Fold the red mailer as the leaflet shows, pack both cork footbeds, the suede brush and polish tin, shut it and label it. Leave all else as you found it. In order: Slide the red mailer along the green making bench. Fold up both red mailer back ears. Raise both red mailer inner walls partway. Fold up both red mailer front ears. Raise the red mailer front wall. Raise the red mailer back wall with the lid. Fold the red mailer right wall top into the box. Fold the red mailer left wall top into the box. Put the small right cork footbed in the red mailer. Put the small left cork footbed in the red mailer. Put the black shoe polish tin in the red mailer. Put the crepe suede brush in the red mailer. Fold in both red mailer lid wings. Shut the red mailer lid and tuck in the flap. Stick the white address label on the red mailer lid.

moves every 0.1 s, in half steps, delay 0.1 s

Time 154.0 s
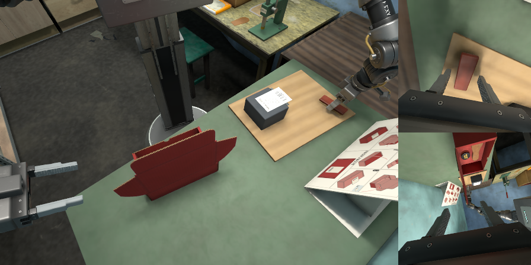C557 R434609288583542538458501591071e368557326 L627679387486598517422500437062e607572416

hold
L500500500
hold
L500498500500502500460
L500500500500502500460
L500500500500500500460
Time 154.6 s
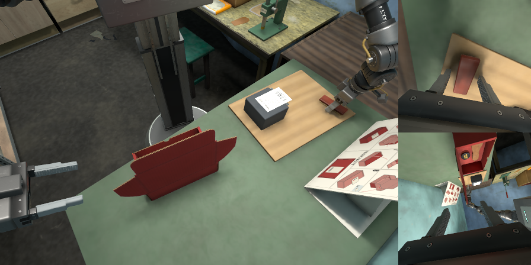C557 R434609288583542538458501591071e368557326 L627680387487598517422500438062e607573416

L500500500500500500460
L500498500500500500460
L500500500500500500490
L500500500500500500490
L500500500500500500490
hold
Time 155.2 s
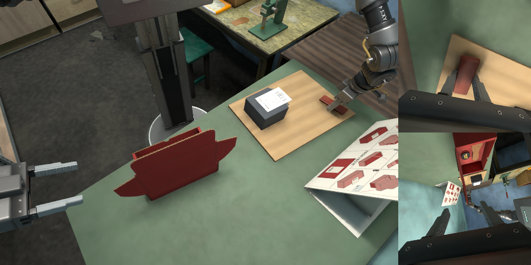C557 R434609288583542538458501591071e368557326 L627680387487598517422500438035e607573416

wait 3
L500488500
L500470502
L500430500
L496394499
L477380496
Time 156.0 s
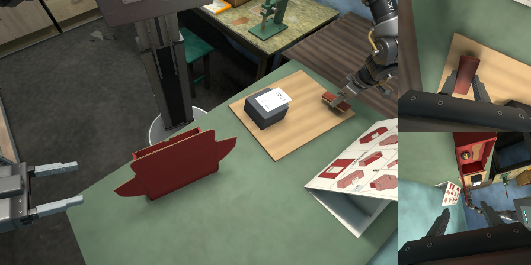C557 R434609288582542538458501591071e368557326 L627668387487598516422500438035e611564420

L450392494500498500500
L414430486500488500500
L389466481500476502500
L372494477502466502500e501502504
L370504476500460502500e499506494
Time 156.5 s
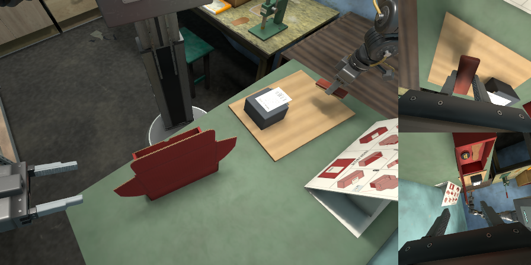C557 R434609288583542538458501591071e368557326 L606653384485598514431500428035e614556427

L366504474500458502500
L368502476500458502500
L368506478500458502500
L368504476500456500500
L367504472500456500500
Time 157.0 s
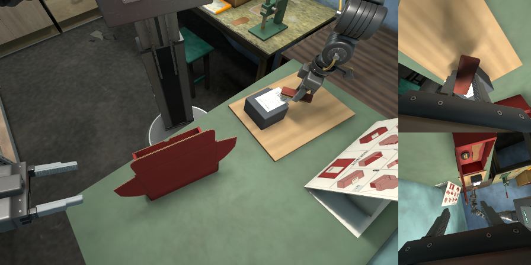C557 R434609288583542538458501591071e368557326 L578654379481598509457500410035e613558424

L373502467500458502500e471520440
L375502461500458502500e463516429
L378500452498456500500
L381500445500456500500
L380498441500456500500
